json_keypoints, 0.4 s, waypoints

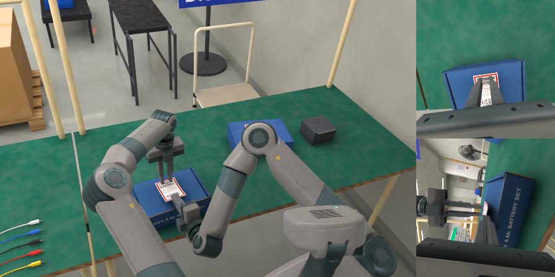R 595 85 103, 97 -5 -24, -24 1 -97, 0. L 690 80 110, 0 0 -100, -5 -100 0, 20. Base. Camera -181 427 1077, 66 -39 -64, -48 -88 4
{"right": {"points": [478.4, 91.3, 132.0, 597.1, 85.3, 112.6, 592.2, 85.5, 93.0]}, "left": {"points": [689.7, 80.6, 230.0, 688.6, 60.3, 110.1, 690.6, 100.3, 110.0]}, "base": [0.0, 0.0, 0.000]}

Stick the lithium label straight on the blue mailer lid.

{"right": {"points": [478.5, 91.5, 131.8, 597.2, 85.5, 112.6, 592.3, 85.7, 92.8]}, "left": {"points": [689.8, 79.8, 209.4, 688.7, 59.4, 89.4, 690.6, 99.5, 89.3]}}
